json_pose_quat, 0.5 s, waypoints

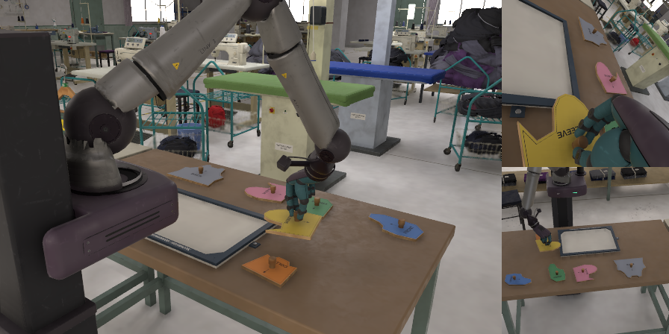R 504 -140 83, 0 0 -100, 54 84 0, 10, tips 15 31 124, 24 57 126, 5 56 125, -10 42 57, -21 39 53. Base. Camera -372 -614 554, 77 54 -33, 58 -81 1
{"arm": {"position": [0.504, -0.140, 0.083], "rotation": [0.001, 0.283, 0.959, 0.000], "gripper": 0.010, "thumb": [0.015, 0.031, 0.124], "index": [0.024, 0.057, 0.126], "middle": [0.005, 0.056, 0.125], "ring": [-0.010, 0.042, 0.057], "little": [-0.021, 0.039, 0.053]}, "base": [0.000, 0.000, 0.000]}

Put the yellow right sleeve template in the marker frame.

{"arm": {"position": [0.496, -0.059, 0.083], "rotation": [0.002, -0.020, 1.000, -0.001], "gripper": 0.000, "thumb": [0.016, 0.042, 0.121], "index": [0.023, 0.051, 0.123], "middle": [0.006, 0.052, 0.123], "ring": [-0.010, 0.043, 0.056], "little": [-0.020, 0.039, 0.053]}, "base": [-0.001, 0.000, 0.000]}
